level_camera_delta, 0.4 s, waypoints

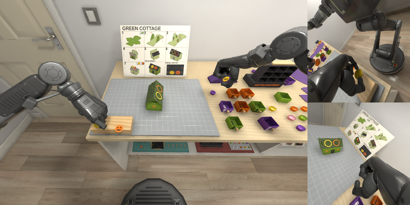R 269 320 385, -12 99 -7, -49 0 87, 0, tips 17 24 106, 20 35 72, 6 43 75, -10 40 67, -21 39 60. L -220 412 236, 0 100 0, -86 0 51, 15, tips 17 -26 107, 18 -68 108, 6 -44 65, -10 -41 58, -22 -41 53. Base. Head 0 45. Camera 492, 0 76 65, 100 0 0

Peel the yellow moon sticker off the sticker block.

R500500500500500500501t500500500i500500500m500500500r500500500l500499500 L511484506505493500485t500496499i500504499m500500500r501500500l501501501 B500500500 E500500
